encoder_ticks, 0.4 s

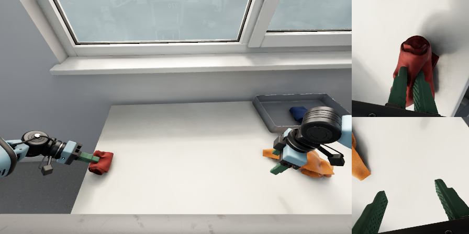R joints 110 74 -109 123 80 -75 -10, 373 -357 902, 0 0 -100, -87 49 0, 70. L joints 75 69 -90 85 -41 55 -15, 418 346 812, 1 -75 -67, -2 67 -75, 11. Torso joints 464. Base. Head 0 48. Camera 156 0 1380, 67 0 -74, 0 -100 0
3303,2892,808,3450,2960,1195,1929,70,2903,2837,1023,3010,1578,2679,1880,11,464,0,0,2048,2048,2594

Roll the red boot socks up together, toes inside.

3303,2892,808,3450,2960,1195,1929,70,2883,2828,1033,2972,1609,2699,1836,7,464,0,0,2048,2048,2593
